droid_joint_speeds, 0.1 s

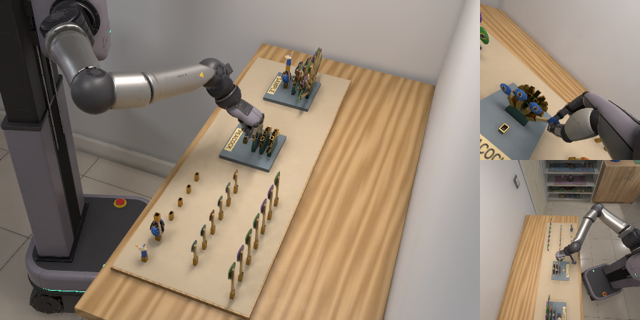R joints 109 70 61 117 -125 -60 84, 513 -236 110, 5 15 -99, 92 -39 -1, 0, tips 13 31 105, 14 47 105, 5 38 53, -9 34 49. Torso joints 767. Base. Camera 447 -1345 1015, 3 74 -67, 100 1 6

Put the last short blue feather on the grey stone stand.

[-0.10, -0.16, -0.04, -0.06, -0.11, 0.06, 0.18, 1.00, 0.000, 0.000, 0.000, 0.000, 0.000, 0.000, 0.000, 0.000, 0.000, 0.000, 0.000, 0.000, 0.000, 0.000, 0.000, 0.00]
